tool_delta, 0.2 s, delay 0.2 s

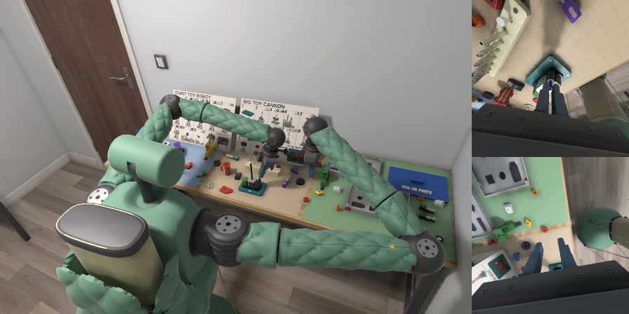R 224 847 931, 0 100 0, -44 0 -90, 30. L 21 966 1074, -34 94 -3, 7 0 -100, 7. Camera 1058, -6 62 78, 99 10 0

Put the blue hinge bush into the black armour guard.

R500500500500500500500 L494500502500524500497
